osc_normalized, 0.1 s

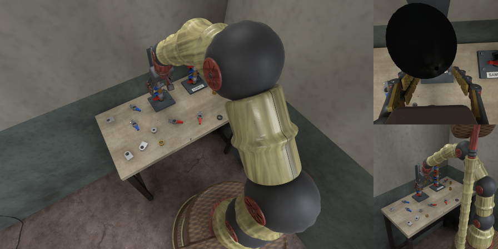R 674 150 848, 37 11 -92, 29 -96 0, 80. Base. Camera 43 176 1502, 51 -13 -85, -25 -97 0

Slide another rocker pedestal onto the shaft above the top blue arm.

[-0.047, -0.012, 0.048, 0.000, 0.000, 0.000, -0.22, 0.000, 0.000, 0.000]
